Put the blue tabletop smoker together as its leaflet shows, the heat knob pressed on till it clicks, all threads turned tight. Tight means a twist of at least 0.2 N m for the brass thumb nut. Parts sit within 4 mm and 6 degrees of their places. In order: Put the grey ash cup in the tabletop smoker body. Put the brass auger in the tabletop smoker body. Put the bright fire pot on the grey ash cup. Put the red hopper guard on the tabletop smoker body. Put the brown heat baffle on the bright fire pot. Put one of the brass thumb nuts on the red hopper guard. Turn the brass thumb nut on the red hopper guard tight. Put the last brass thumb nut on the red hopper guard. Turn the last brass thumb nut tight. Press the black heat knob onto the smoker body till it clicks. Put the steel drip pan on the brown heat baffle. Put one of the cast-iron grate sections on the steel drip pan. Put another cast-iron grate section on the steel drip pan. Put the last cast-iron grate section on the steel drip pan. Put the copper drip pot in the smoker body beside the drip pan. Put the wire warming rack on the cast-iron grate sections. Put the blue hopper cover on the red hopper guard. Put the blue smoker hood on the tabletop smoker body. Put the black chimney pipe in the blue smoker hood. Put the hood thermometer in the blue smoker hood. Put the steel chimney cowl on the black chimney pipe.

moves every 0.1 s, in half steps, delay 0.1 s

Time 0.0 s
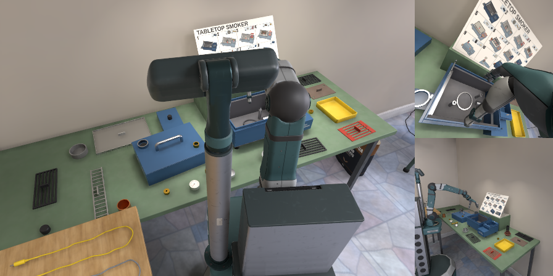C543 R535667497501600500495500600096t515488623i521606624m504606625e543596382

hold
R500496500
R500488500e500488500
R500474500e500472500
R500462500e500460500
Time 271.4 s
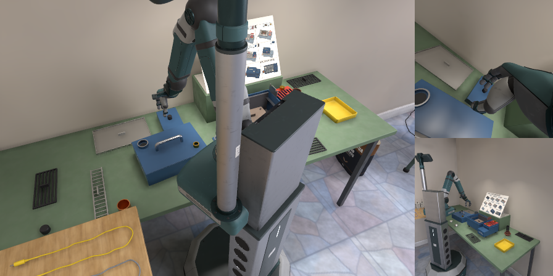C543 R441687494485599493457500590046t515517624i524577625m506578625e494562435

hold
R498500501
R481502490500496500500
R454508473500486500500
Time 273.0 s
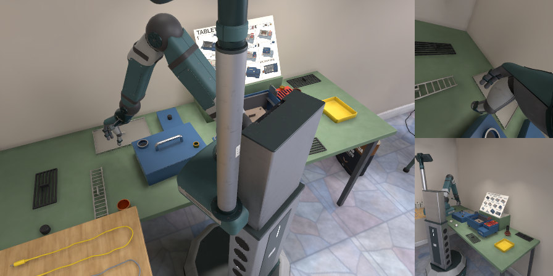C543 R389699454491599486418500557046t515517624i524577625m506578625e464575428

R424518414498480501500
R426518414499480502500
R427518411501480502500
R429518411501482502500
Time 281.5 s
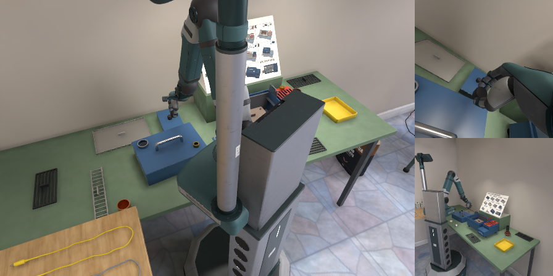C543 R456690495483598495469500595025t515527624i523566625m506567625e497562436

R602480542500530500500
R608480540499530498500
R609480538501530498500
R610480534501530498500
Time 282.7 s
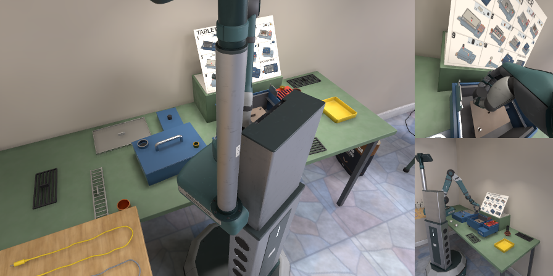C543 R521684515483598506534500594025t515527624i524566625m506567625e518559434

R616514509499528498500
R617514505499528498500
R616514501499526498500
R615514499499526498500
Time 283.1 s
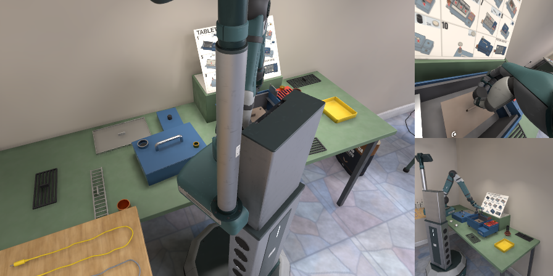C543 R545686517484598509552500585025t514527624i525566625m506568625e525561439

R617514497499526498500
R618514492501524498500
R617514488501524498500
R614514487499524498500
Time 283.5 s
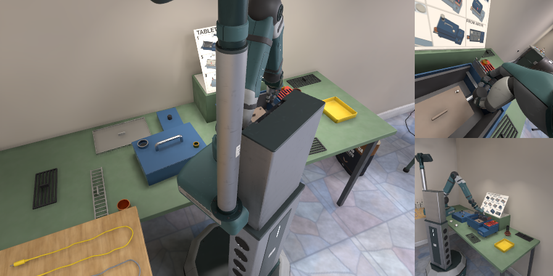C543 R568690517487598512567500574025t514527624i525566625m506568625e534565443

R614514485499522498500
R613516481499522498500
R608524478499520498500
R597532477499518498500
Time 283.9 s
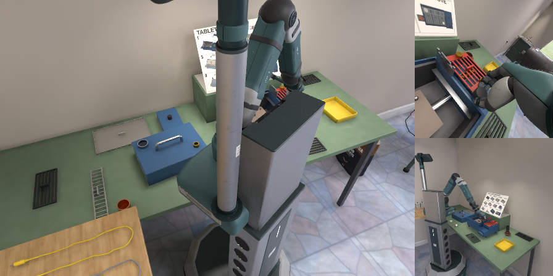C543 R591693514488598513578501562025t514527624i525566625m506568625e544569446

R574544481501514498500t506534486
R548550487501510498500
R525544492
R511534495
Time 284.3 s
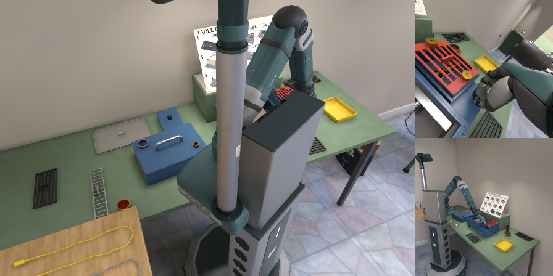C543 R605703512490598515583500555025t515527624i525566625m506567625e556578450

R503518497
hold
hold
hold
hold
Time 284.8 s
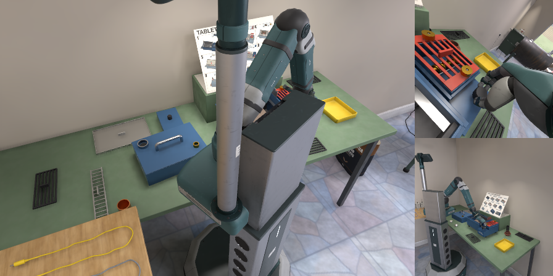C543 R606706511491598515583500555025t515527624i525566625m506567625e557579451

R500504500
R500508500
R498512501498498501500
R498512501
R498510501499498498500
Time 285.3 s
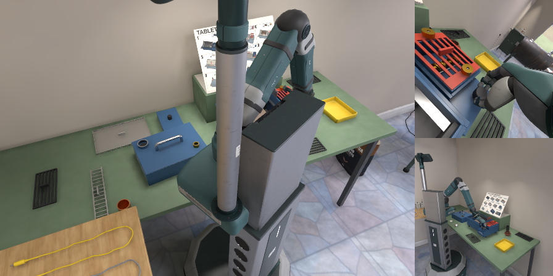C543 R605707511490599514583500556025t515527624i525566625m506567625e558580452

R499510498
R499512498
R500512500
R500508500
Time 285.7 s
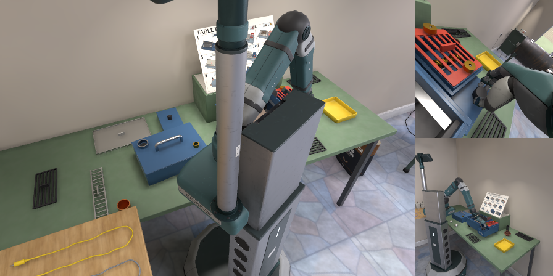C543 R605710511491599514583500556025t515527624i525566625m506567625e558582453

hold
hold
R500508500
R500512500
R499514498
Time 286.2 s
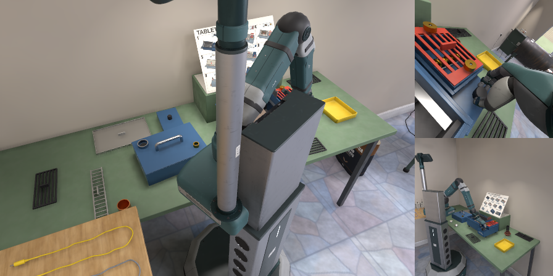C543 R605710511491599514583499556025t515527624i525566625m506567624e559582454

R500518500
R500520500
R499522498
hold
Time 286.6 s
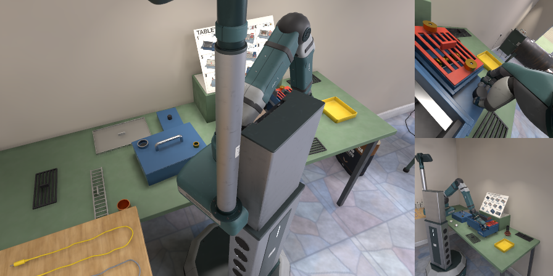C543 R605711511491599514583499556025t516526624i525565625m506566624e559583454

hold
hold
R498508499
R498502499
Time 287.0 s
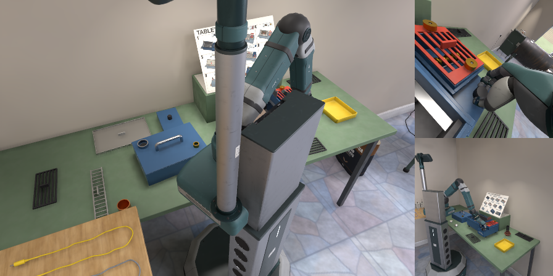C543 R605712511492599515582498557024t516526624i525565625m506566623e559583454

R499498498
R499496498
hold
hold
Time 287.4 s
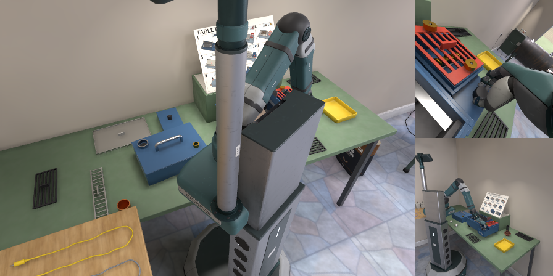C543 R605711511491599514583499556025t517526624i525565625m506566623e559583454

Rt501519495i498491498m500493498
Rt499500500i500499500m500499500
Rt500498500i500502500m500502500
Rt500496500i500504500m500504500
Rt500492499i500508499m500508500
Rt499493500i499509500m500510501
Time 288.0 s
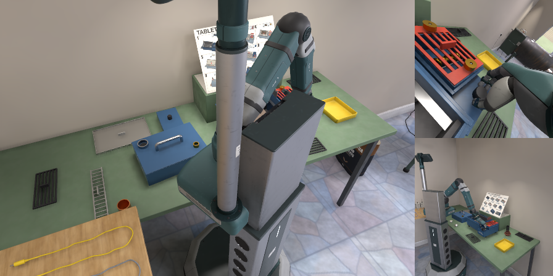C543 R605711511491599514583500556032t516523624i525569625m506570624e559583454

Rt499496500i499505500m501505501
Rt499500500m501500501
hold
hold
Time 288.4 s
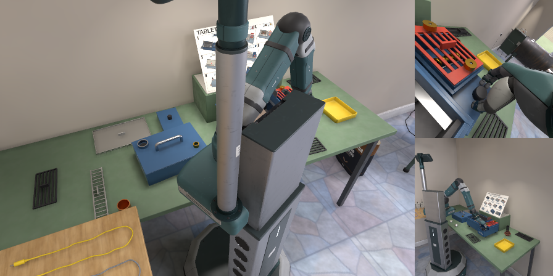C543 R605711511491599514583500556043t515518624i524575625m506576625e559583454

R500474500t500501500
R500446500
R498436499
R498442501
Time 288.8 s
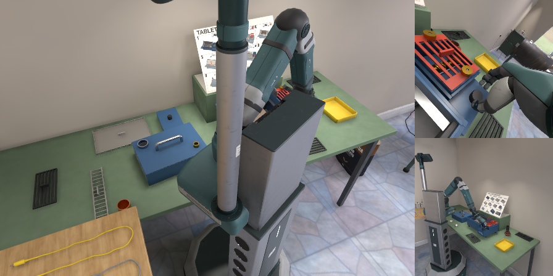C543 R605704511491599514583499556041t515519624i524575625m507575625e557579451

R500464500
R500488500
hold
hold
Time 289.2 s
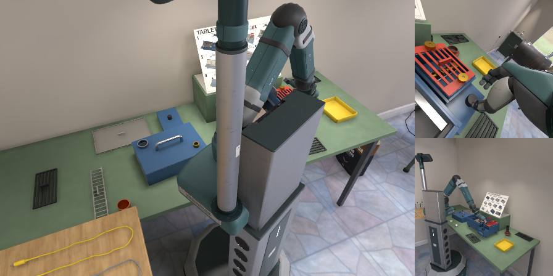C543 R605697511491599514583500556041t515519624i524575625m507575625e553574447

hold
Rt508505500i497493500m497493500
Rt515514501i498492501m497489500
Rt515526494i499490500m498483493
Rt512528491i500489499m500483492
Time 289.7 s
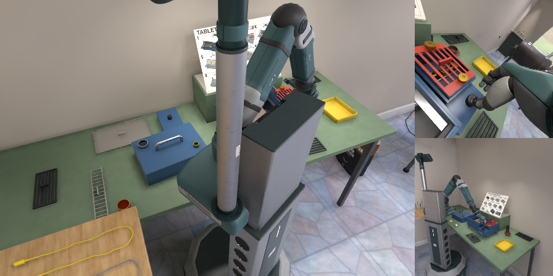C543 R605697511491599514583500556027t526526625i522569626m504567625e553574447

Rt509529488i499487498m501484491
Rt507522490i499488497m501487493
Ri499487497m501488494
Rt504507496
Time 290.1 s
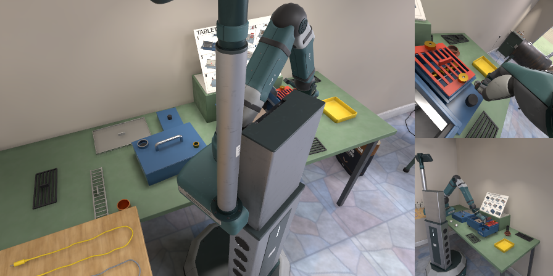C543 R605697511491599514583500556000t537559613i521555623m505547614e553574447

hold
Rt503501499
Rt503500499
Rt503500499
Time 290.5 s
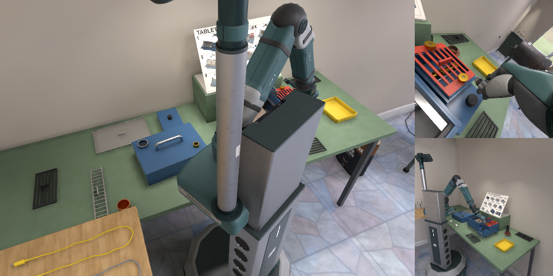C543 R605697511491599514583500556000t541563610i521547622m505541612e553574447

R498494501t503500499
R490476501501502502500t503500499
R475456498502502506500t503500499
R446452498503502510500
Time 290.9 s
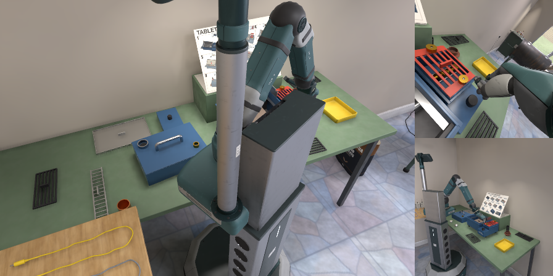C543 R604694511490598514583500556000t545563609i521547622m505541612e552573446

R421460498504504514500
R402472498502504516500
R394482498501504518500
R390486498501504518500
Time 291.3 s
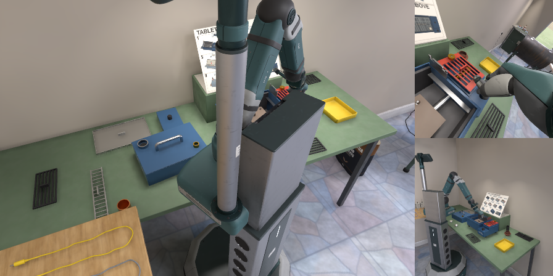C543 R586686510481597516584508554000t546563608i521547622m505541612e542566440

R390486498501502518500
R388486500499500519500
R389486502498500517500
R386486500498500517500
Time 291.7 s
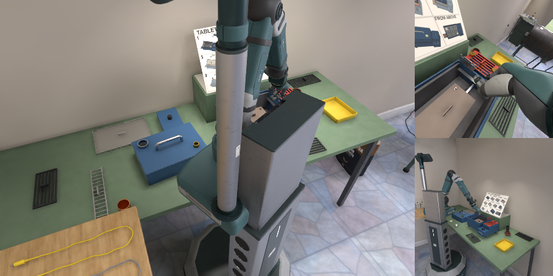C543 R563683509469593517583518552000t546563608i521547622m505541612e532561435

R385486501496498517500
R385484501496496516500
R385486503496496516500
R385486501494496516500
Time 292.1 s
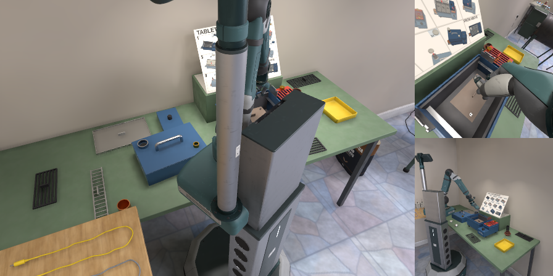C543 R539680508458590514580529553000t546563608i521547622m505541612e523558430

R385486501491494515500
R383486501491494515500
R381488502493494512500
R380492500491492513500
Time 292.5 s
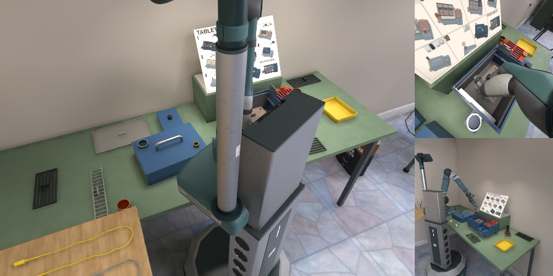C543 R516677507449586508574540554000t546563608i521547622m505541612e518557426

R380500500490492511500
R381512502490494511500
R382522500490494509500
R384528499489494507500
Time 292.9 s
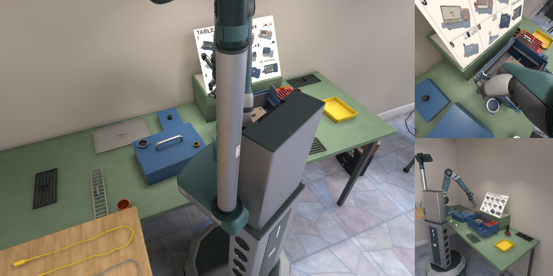C543 R492678507443582499569548554000t546563608i521547622m505541612e513557428

R384532499489496507500
R384534497489496505500
R385534497491498504500
R387534496491500504500
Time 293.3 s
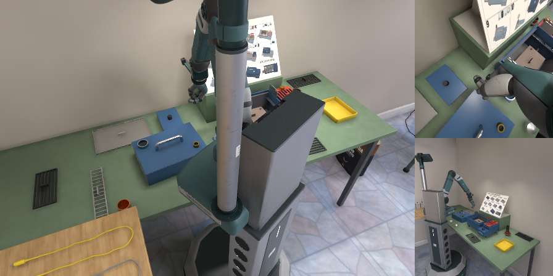C543 R469684506440579490565555552000t546563608i521547622m505541612e505561437

R387536496490500503500
R388536498490500501500
R388536498490502501500
R392534497492502500500
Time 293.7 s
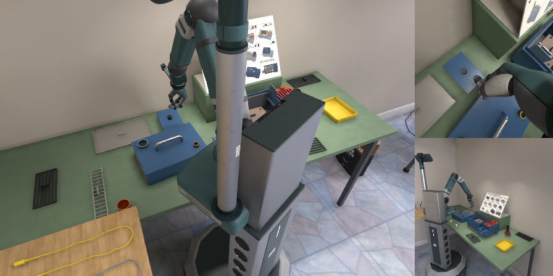C543 R443693505439578484565560547000t546563608i521547622m505541612e490569448

R391534495492504500500
R391534495491506498500
R392534497491506498500
R392534497493506498500
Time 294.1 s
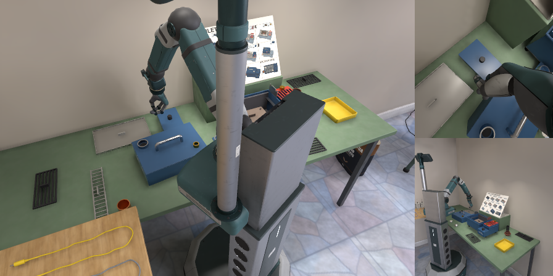C543 R423699504439577481567562541000t546563608i521547622m505541612e479577452

R394534497493508496500
R396534496493510496500
R396534496493510496500
R396538496495510495500
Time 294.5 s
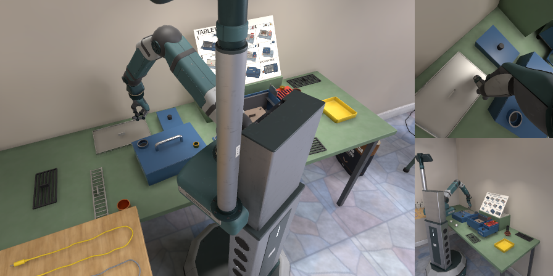C543 R400707503441578480571562533000t546563608i521547622m505541612e465590455

R400544497495512495500
R420554496497510497500
R444560498499506498500
R467556500500504500500
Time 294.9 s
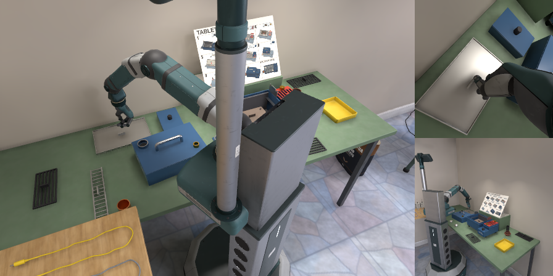C543 R381717502443580481576560525000t546563608i521547622m505541612e452610456

R486546502
R496526501
R500508500
hold
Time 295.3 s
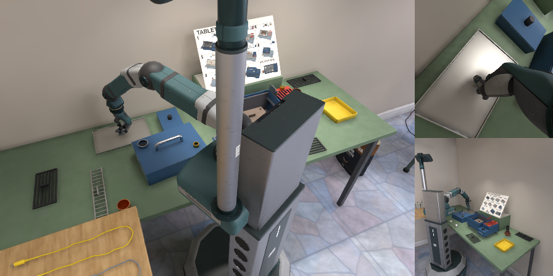C543 R377725502443580482576560524000t546563608i521547622m505541612e448621457

hold
R502512501
R506524500
R504532499
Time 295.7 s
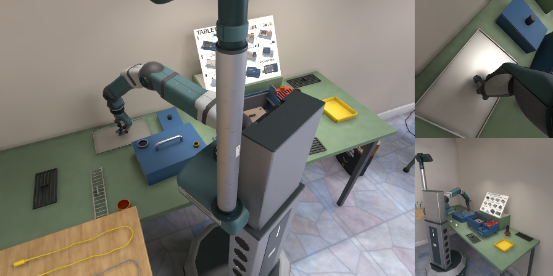C543 R378727502443580482576560524000t546563608i521547622m505541612e448621457

R502532499
R500526500
R500520500
R500510500
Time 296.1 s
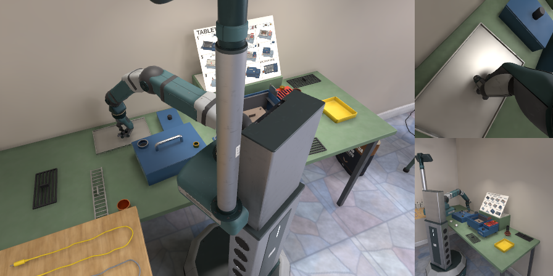C543 R378733502443580482576560524000t546563608i521547622m505541612e448625457

hold
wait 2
Rt486500503
hold
Rt483500503
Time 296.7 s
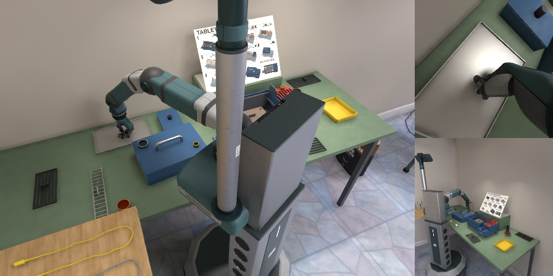C543 R378734502442580482576560524000t544563609i521547622m505541612e447626457

Rt480500504i499500499
Rt480502503
Rt480503502i500501499
Rt479501503i502500499
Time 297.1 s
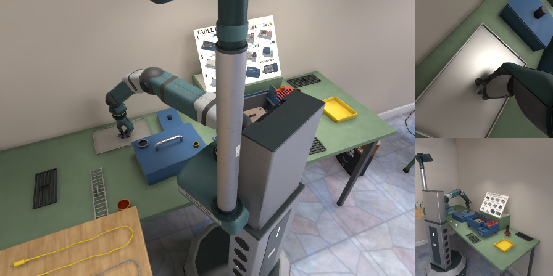C543 R378734502443580482576560524000t538563612i519548621m505541612e447626457

Rt478497504i502499499
Rt478493505i502497499
hold
hold
hold
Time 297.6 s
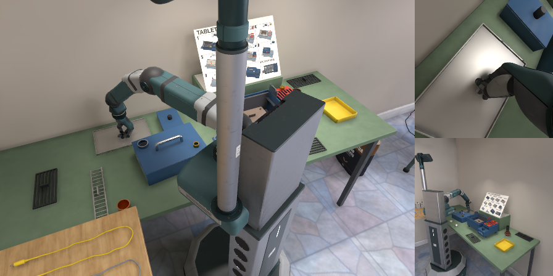C543 R378734502443580482576560524000t538562612i520548621m505541612e447626457

R500476500
R504448501
R517422502
R538412503500502500500
